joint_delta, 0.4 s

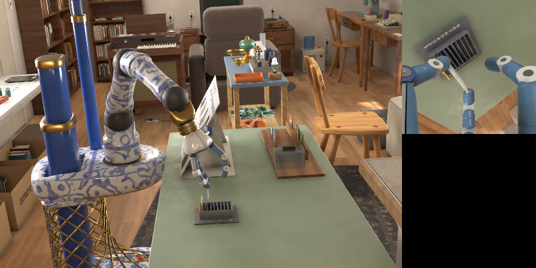R joints 75 37 10 70 10 56 -8, 349 -556 119, 35 -18 -92, 39 -86 31, 55, tips 0 -37 147, 29 17 147, -32 18 147. Torso joints 402. Base. Camera 212 -1922 721, 8 94 -32, 99 -10 -6

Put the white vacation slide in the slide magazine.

R498503498540499451492498t500501500i500500500m502498500 B500500500
